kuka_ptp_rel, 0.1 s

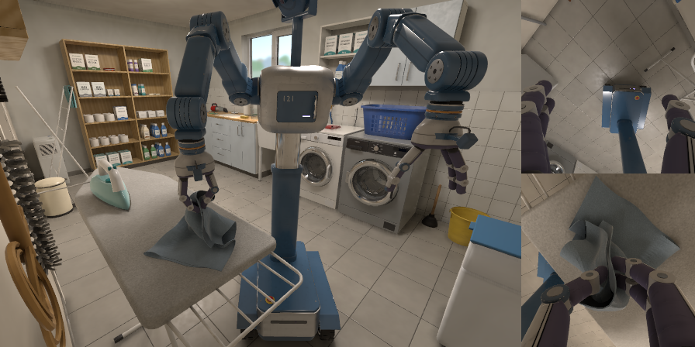R joints 127 11 80 -8 -51 64, 597 -296 1007, -8 1 -100, 39 -92 -4, 0, tips 0 -7 144, 12 10 147, -12 10 146. L joints 129 0 67 0 -61 90, 659 225 1089, 0 0 -100, 0 -100 0, 126, tips 0 75 145, 12 -74 147, -12 -74 147. Torso joints 817. Camera 1152 -136 1296, -94 -1 -34, -1 100 0

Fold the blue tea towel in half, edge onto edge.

R: PTP_REL {A1 -1.15, A2 0.14, A3 -0.70, A4 0.18, A5 0.06, A6 -0.36}
